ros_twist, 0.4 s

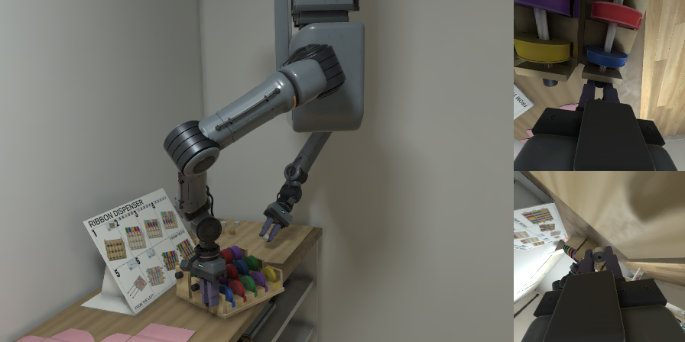R 148 -347 75, 49 64 -59, -72 -8 -69, 24. L 322 123 55, -1 -1 -100, -70 72 0, 19. Base. Camera 205 1434 677, -2 -98 -20, -100 2 -3

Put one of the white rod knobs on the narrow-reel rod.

right_twist: {linear: {x: -0.075, y: 0.215, z: -0.004}, angular: {x: 0.54, y: -0.31, z: -0.18}}
right_gripper: {position: 0.000}
left_twist: {linear: {x: 0.000, y: 0.000, z: 0.000}, angular: {x: 0.00, y: 0.00, z: 0.00}}
left_gripper: {position: 0.000}
cmd_vel: {linear: {x: 0.000, y: 0.000}, angular: {z: 0.000}}
